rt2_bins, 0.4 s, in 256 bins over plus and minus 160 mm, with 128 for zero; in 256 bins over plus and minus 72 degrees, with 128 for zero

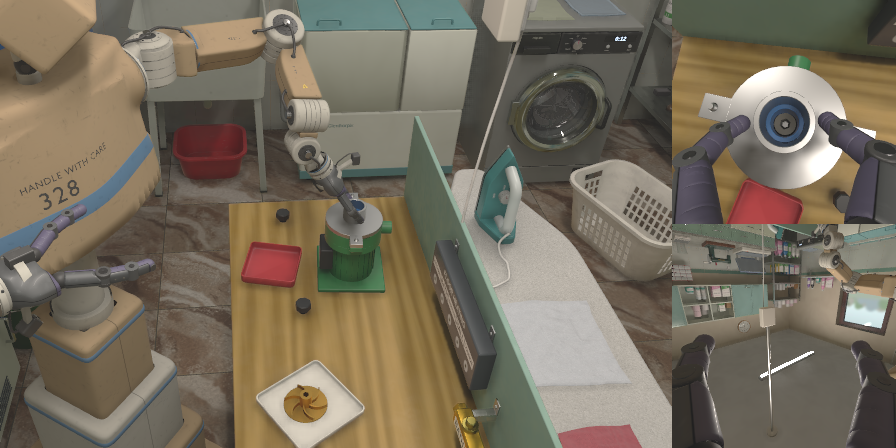R 363 -211 619, 23 97 -7, -97 24 4, 126, tips 0 -74 146, 0 74 147. L 389 508 202, 39 39 -83, 71 -71 0, 64, tips 0 41 146, 0 -40 147. Base. Camera 926 -704 1226, -34 70 -63, 88 47 5

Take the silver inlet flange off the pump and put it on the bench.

0 128 128 128 128 128 128 0 128 128 128 128 128 128 128 128 128 128 128 128 189 128 110 125 128 153 122 128 128 128
